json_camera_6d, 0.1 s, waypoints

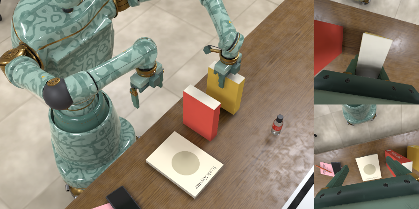R -31 -36 1461, 4 62 79, 66 -61 44, 110. L 263 -91 1621, 4 61 79, 66 -61 44, 42. Camera 1388, -4 -62 -79
{"right": {"position": [-0.031, -0.036, 1.461], "rotation": [-0.752, -0.503, 0.427, 0.658, -0.607, 0.445], "gripper": 0.110}, "left": {"position": [0.263, -0.091, 1.621], "rotation": [-0.750, -0.505, 0.427, 0.661, -0.607, 0.442], "gripper": 0.042}}

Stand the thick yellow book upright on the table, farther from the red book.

{"right": {"position": [-0.032, -0.037, 1.460], "rotation": [-0.752, -0.502, 0.428, 0.658, -0.608, 0.444], "gripper": 0.110}, "left": {"position": [0.262, -0.092, 1.619], "rotation": [-0.752, -0.501, 0.428, 0.658, -0.608, 0.444], "gripper": 0.032}}
